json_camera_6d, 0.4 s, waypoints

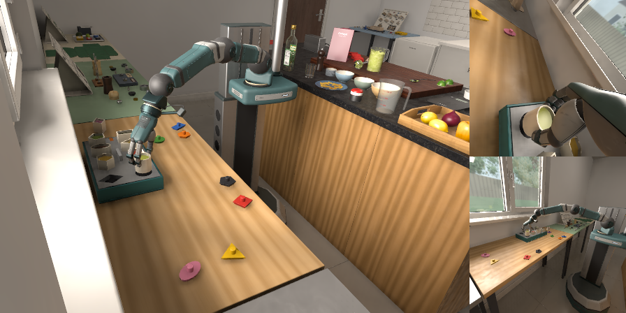R -293 5 1075, -16 84 52, -37 44 -82, 45, tips 15 16 124, 24 76 125, 6 76 125. Base. Camera 643, 5 -87 -48
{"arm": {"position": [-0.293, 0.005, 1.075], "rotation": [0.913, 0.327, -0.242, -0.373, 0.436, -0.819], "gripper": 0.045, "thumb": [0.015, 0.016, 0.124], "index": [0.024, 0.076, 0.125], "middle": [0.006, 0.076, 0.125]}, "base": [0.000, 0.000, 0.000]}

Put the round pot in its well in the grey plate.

{"arm": {"position": [-0.293, 0.008, 1.077], "rotation": [0.913, 0.327, -0.243, -0.374, 0.433, -0.820], "gripper": 0.031, "thumb": [0.016, 0.032, 0.122], "index": [0.023, 0.068, 0.124], "middle": [0.006, 0.069, 0.124]}, "base": [0.000, 0.000, 0.000]}
